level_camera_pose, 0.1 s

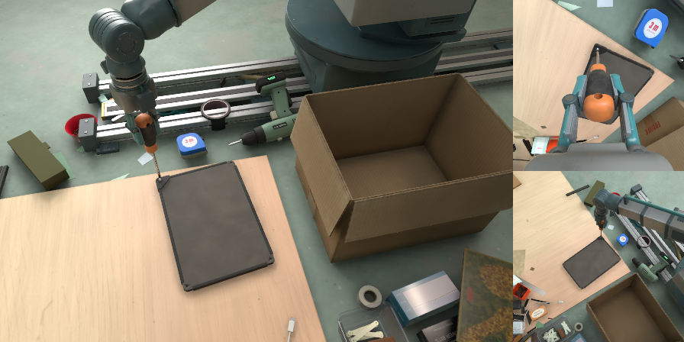R -231 593 585, 0 100 0, 71 0 71, 31. Base. Camera 785, 0 78 63, 100 -1 0
R442648396500600500571500571031 B500500500

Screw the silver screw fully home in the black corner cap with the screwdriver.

R442648396501600499518500598025
